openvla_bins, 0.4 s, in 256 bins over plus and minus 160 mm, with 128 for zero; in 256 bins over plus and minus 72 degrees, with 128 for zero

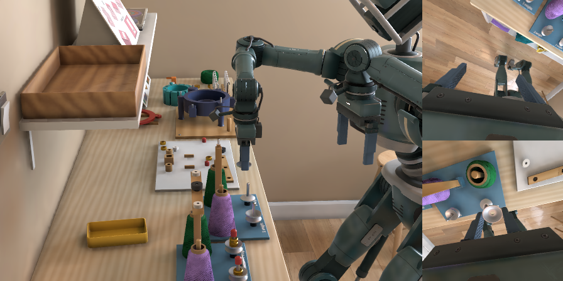R 92 60 1769, 0 93 37, -4 -37 93, 41. L 315 18 1402, 0 93 36, -27 -35 90, 110. Base. Camera 830, 0 -93 -36

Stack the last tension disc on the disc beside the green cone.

135 144 119 128 126 127 76 128 128 128 128 128 128 255 128 128 128
